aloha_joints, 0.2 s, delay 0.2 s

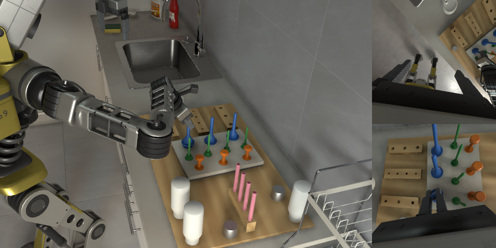R joints 65 80 -72 123 -126 74 68, 442 -368 127, 48 -18 -86, -35 -94 0, 11. L joints 134 0 -102 67 -46 98 -115, 401 -50 396, 0 0 -100, 0 -100 0, 110. Torso joints 385. Base. Camera -454 -1072 949, 63 51 -58, 64 -77 2
[2.330, -0.004, -1.778, 1.162, -0.798, 1.706, -2.004, 1.00, 1.130, 1.390, -1.255, 2.148, -2.199, 1.288, 1.193, 0.10, 0.385, 0.000, 0.000, 0.000]

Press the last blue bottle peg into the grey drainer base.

[2.328, -0.009, -1.779, 1.153, -0.798, 1.708, -2.007, 1.00, 1.097, 1.382, -1.274, 2.135, -2.237, 1.254, 1.210, 0.00, 0.385, 0.000, 0.000, 0.000]
